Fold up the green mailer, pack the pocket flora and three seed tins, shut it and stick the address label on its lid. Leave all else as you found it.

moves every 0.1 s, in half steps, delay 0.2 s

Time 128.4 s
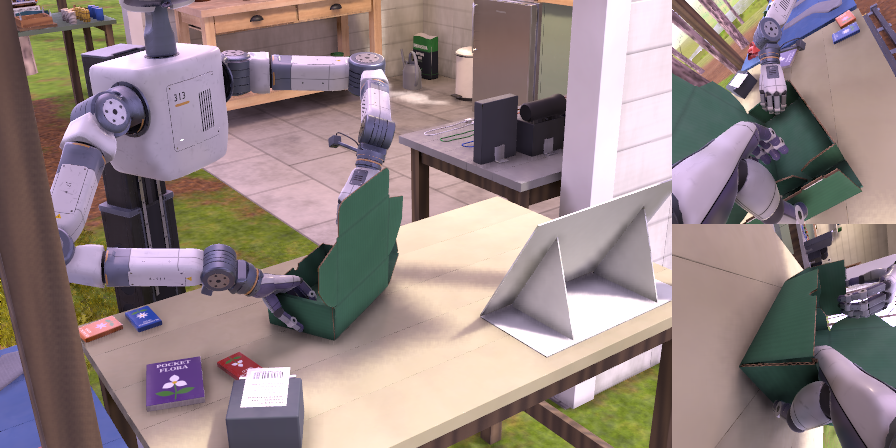C524 R468716616551582474558490581006t512536624i521555624m504558624r487559621l472560610e352665601 L498687672501600502548498588063t515495624i521418626m504418625r487417622l472415609e510623771

L550500574466494519500t500498500e465536602
L543506563466496519500e466534577
L539514554465496517500
L535522547465496515500
L528534536463494518500
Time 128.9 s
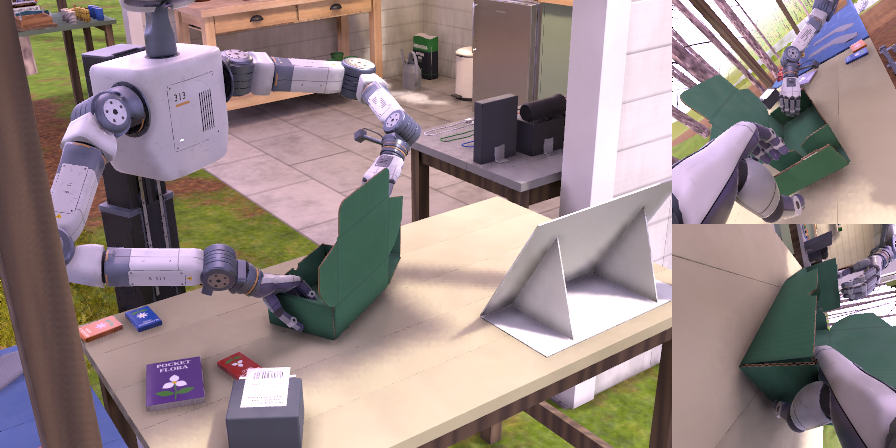C524 R468716616551582474558490581006t512536624i521555624m504558624r487559621l472560610e352665601 L510685689487596474542529586056t515489624i521418626m504418625r488417622l472415609e503632796

L523544525463494518500e469570514
L516554512465496515500e467588498
L508558500465498515500e464596482
L498556484465498515500e462602465
L489552466465498515500e460602449
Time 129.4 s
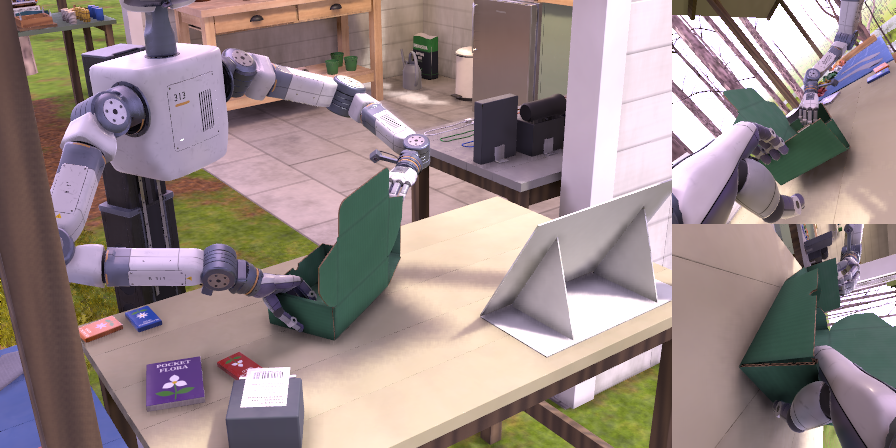C524 R468716616551582474558490581006t512536624i521555624m504558624r487559621l472560610e352665601 L516692697477582447533558575056t515488624i521418626m504418625r488417622l472415609e494648803

L474544447471500514500e457598437
L463534431476500510500e453592432
L457512422482500509500e452578434
L454492421485500506500e456562443
Rt503512496m500499500l500497499 L458474428e473536462
